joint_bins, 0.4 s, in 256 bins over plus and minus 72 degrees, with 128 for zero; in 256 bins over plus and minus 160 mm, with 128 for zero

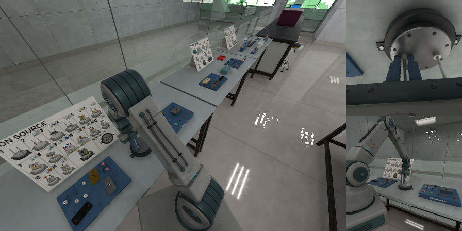R joints -31 38 -8 105 3 59 -8, 443 172 51, -32 -19 -93, 50 -87 0, 12. Torso joints 534. Base. Camera -2 120 698, 66 -26 -71, -37 -93 0

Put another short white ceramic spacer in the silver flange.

127 127 128 128 128 128 129 64 128 128 128 128
